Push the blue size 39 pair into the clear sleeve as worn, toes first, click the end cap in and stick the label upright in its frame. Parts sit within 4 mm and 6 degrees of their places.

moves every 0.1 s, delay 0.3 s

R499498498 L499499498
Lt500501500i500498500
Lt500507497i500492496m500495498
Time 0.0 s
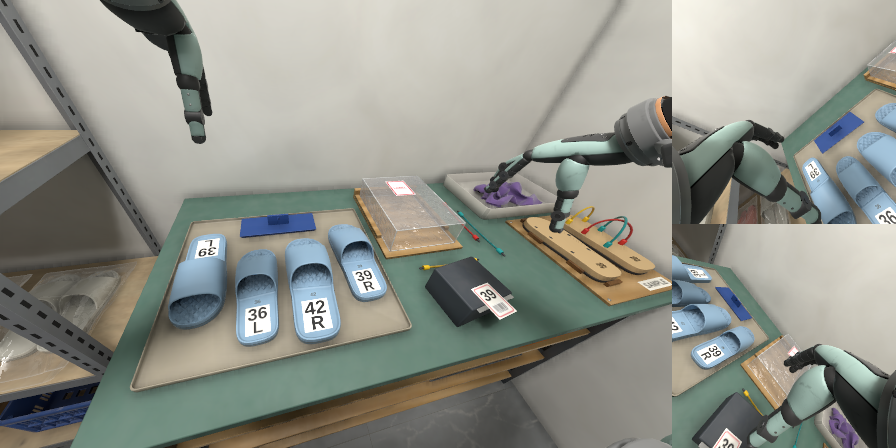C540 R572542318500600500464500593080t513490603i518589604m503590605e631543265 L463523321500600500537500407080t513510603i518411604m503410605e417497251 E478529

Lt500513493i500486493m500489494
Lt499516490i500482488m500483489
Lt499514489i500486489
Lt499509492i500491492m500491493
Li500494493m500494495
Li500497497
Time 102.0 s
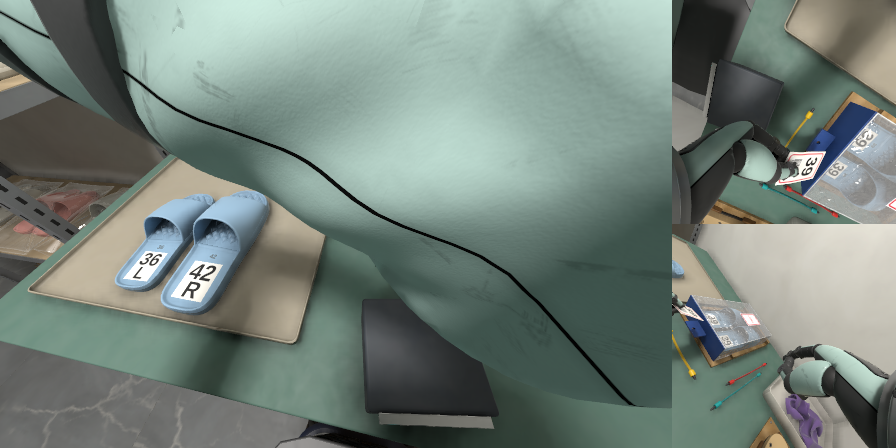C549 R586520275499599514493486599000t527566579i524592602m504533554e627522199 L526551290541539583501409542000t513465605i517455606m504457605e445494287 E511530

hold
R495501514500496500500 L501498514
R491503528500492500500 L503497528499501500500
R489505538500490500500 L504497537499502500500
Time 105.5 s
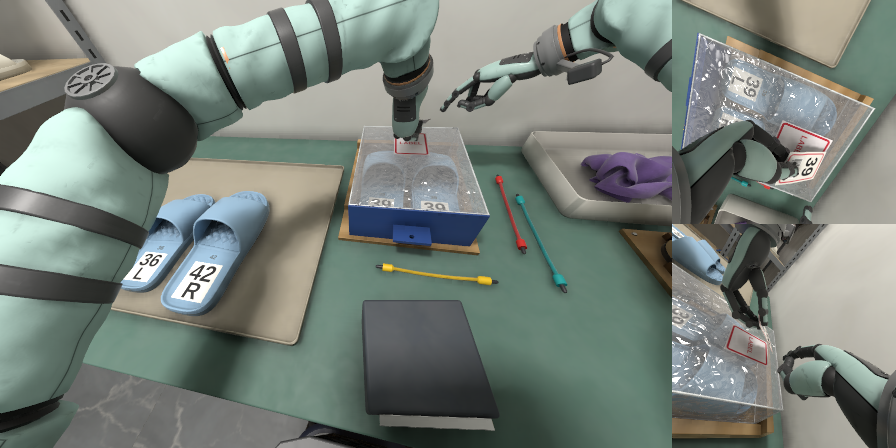C549 R564554362486598511425482564000t527565579i524592602m504533554e594532273 L535552358551542575508411544000t513465605i517455606m504457605e453522302 E511530

R473507500 L499509500502502504500
R480510499 L499506499
R487512499 L499503498
R493511498
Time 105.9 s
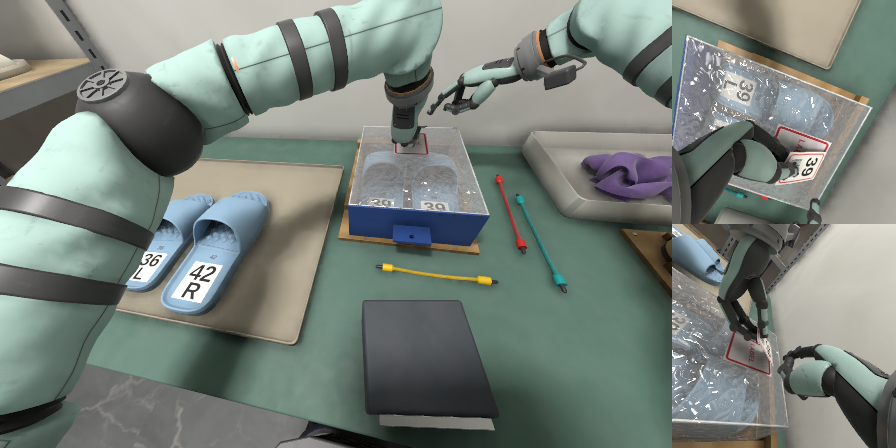C549 R557556363487598511425483564000t527565579i524592602m504533554e592533274 L535556359551543575516410541000t513465605i517455606m504457605e455523302 E511530

R498508498 L499499499
R500504498
hold
R499498498
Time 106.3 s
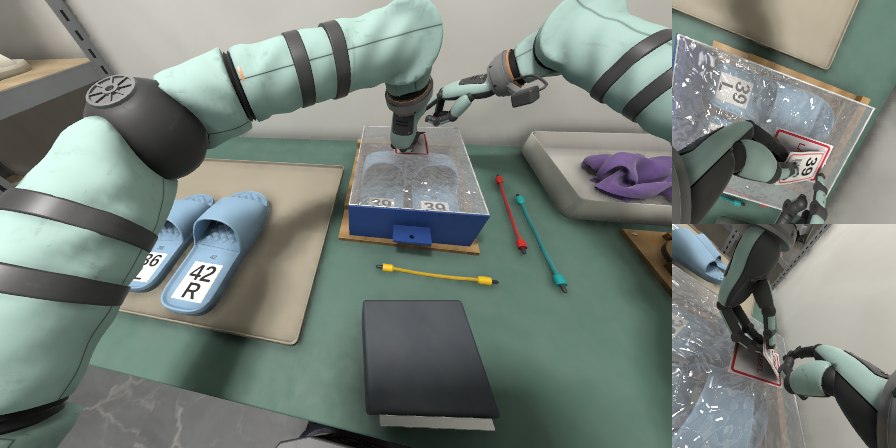C549 R551562363487598511425483564000t527565579i524592602m504533554e592535275 L536558359551543575517410540000t513465605i517455606m504457605e455524302 E511530

hold
hold
R498501498 L499500499
R497503497 L498501499500501500500
R498505497
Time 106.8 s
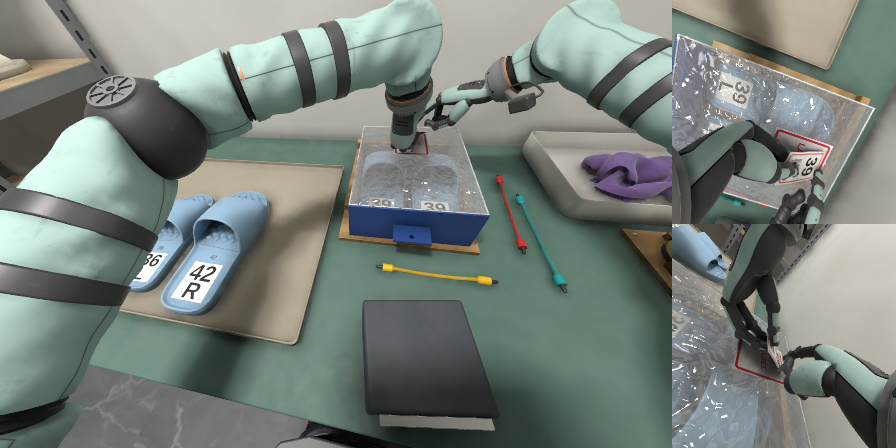C549 R551563363486598511425482564000t527565579i524592602m504533554e592536275 L535558359551543575517410540000t513465605i517455606m504457605e455524302 E511530

R499506498
R499505498 L500499499
R499503498 L500499500
R500502498 L499498501
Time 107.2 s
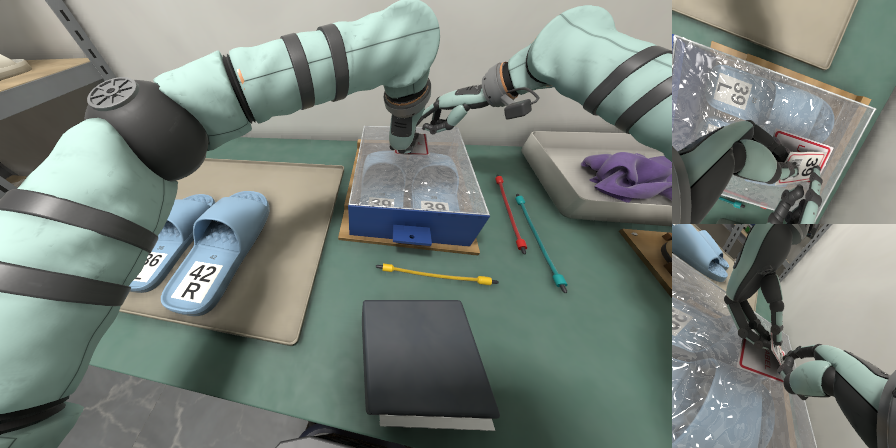C549 R550565363487598511425482564000t527565579i524592602m504533554e593537275 L535559359551543574518410540000t513465605i517455606m504457605e454525302 E511530

R500502498 L499498501
hold
L499498499
hold
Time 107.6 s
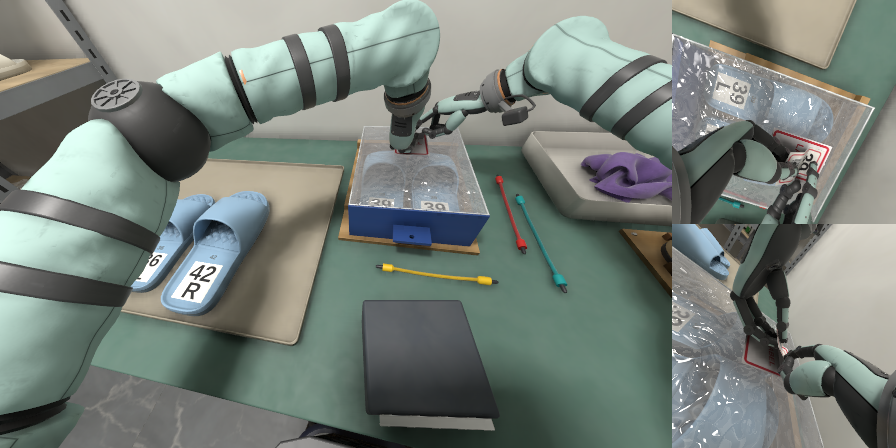C549 R550567363486598511425482564000t527565579i524593602m504533554e593538275 L535559360551543574518410540000t513465605i517455606m504457606e455525303 E511530

Ri499498501
R499500498
R500503497
R501506497i499497501 Lt500495499m500502500
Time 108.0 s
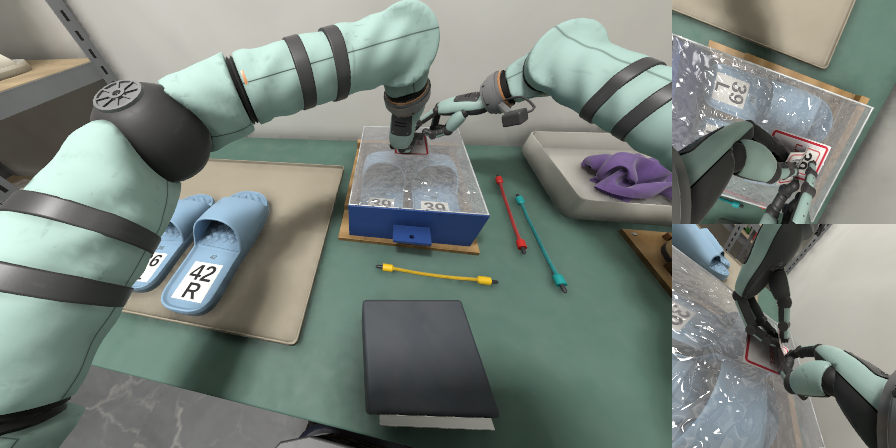C549 R550568363486598511425482563000t527565579i525594601m504533554e594539275 L535559360551543574518410540000t513465605i517455606m504457606e455525303 E511530

Lt500499500i500501500m500501500
Lt500501500i500500499m500500499
Rt500500501i500494502 Lt500501500i500499500m500499500
Ri500493503 Lt500502500i500498500m500498500
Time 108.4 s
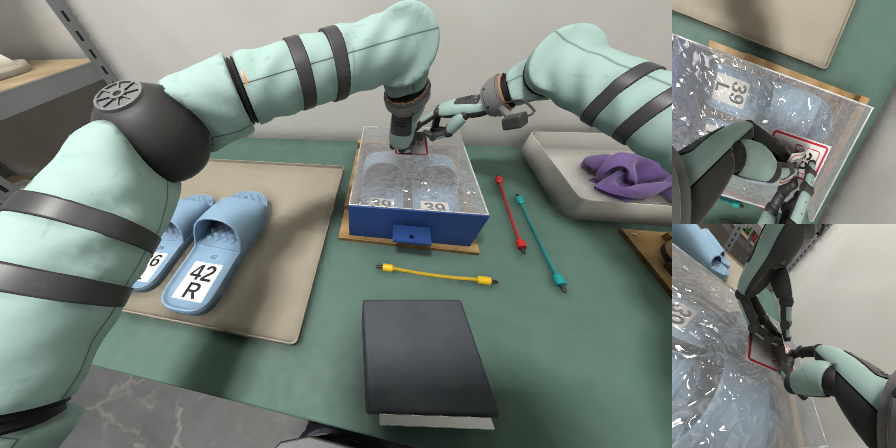C549 R551568363485598512425481563000t527566579i524596600m504533554e594539274 L535559360551543574518410540000t513465605i518455606m504456606e455525303 E511530

Lt499503500i500498500m500497500
Lt499506499i500494499m500494499
Ri499491503 Lt500506499i500492499m500494499
hold
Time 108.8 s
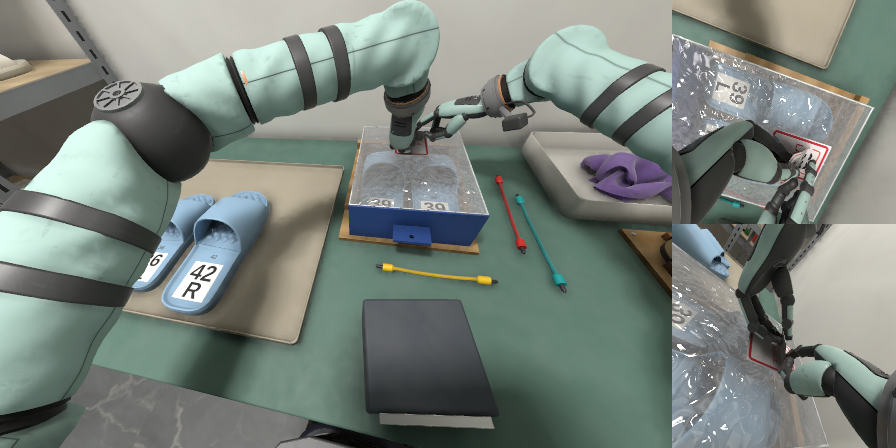C549 R551569363485598512425481563000t527566579i524596600m504533554e595540274 L535559360551543574518410540001t513467605i518453606m504455606e455525303 E511530

Ri499490504 Lt500502500i500495500
hold
Ri499489504 L499498499
L499497497
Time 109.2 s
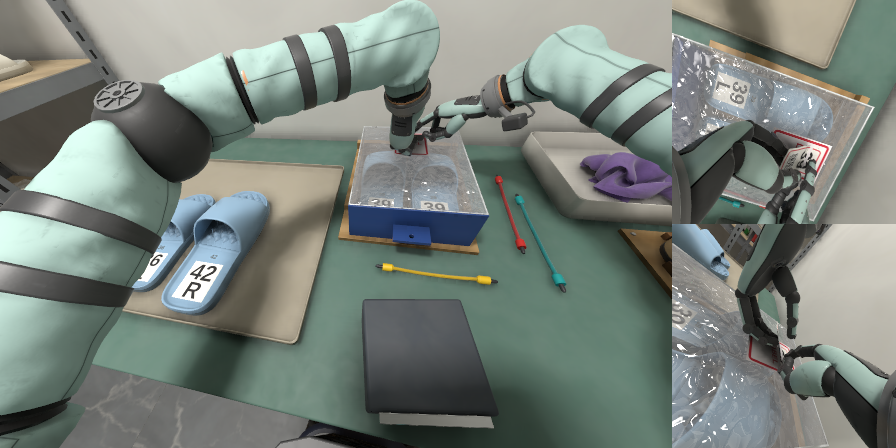C549 R551569363485598512425481563000t527566580i524595600m504533554e595540275 L536559360552543574518410540013t513473605i517447605m504449605e455525303 E511530

L498498495
Ri499488503 L498498494i500503501
L498498494i500504501e500497500
Ri499488504e495498503 L498498493i500504500
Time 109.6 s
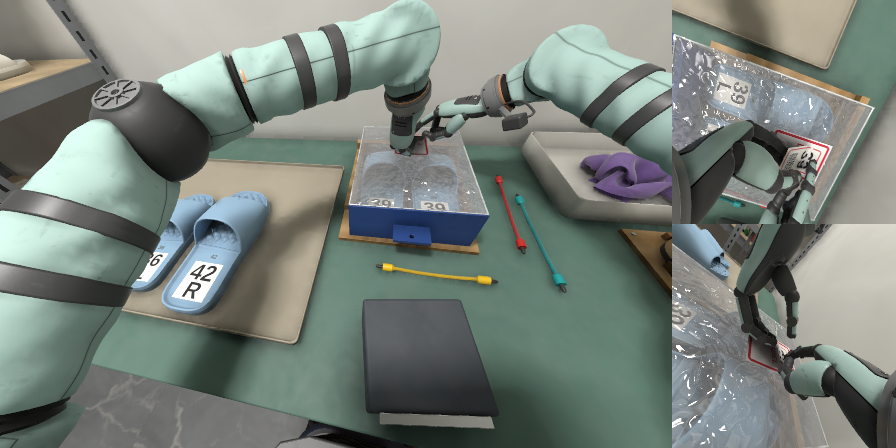C549 R551568363485598512425480563000t527566580i524595601m504533554e595540274 L535559359551543574518410539015t513473605i517444605m504447606e455525303 E511530

Ri499488504 Li500504499
hold
Ri498487504 L499497497500500500500i500504499
Li500503499
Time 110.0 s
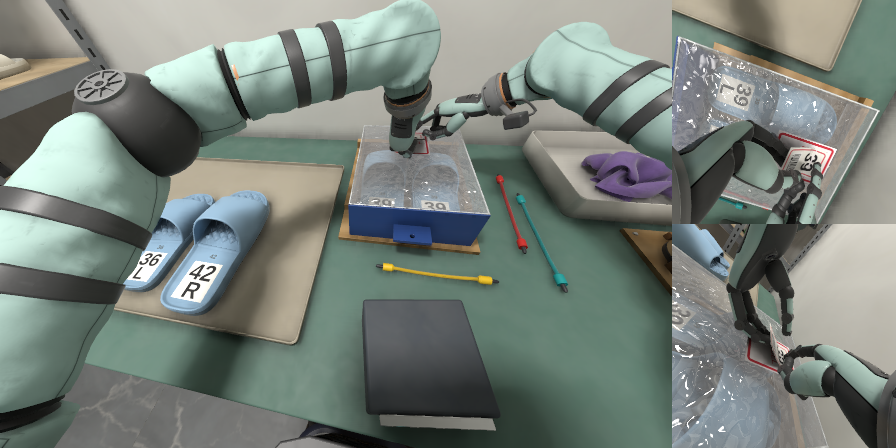C549 R551568363485598512425480564000t527566580i525594601m504533554e595539274 L535559357551542575518410539014t513473605i518446606m504447605e453523302 E511530

Li501500500
R501505499i499487504 L500500496i500499500
R501506499 L499499492
Ri499486504 L498498490
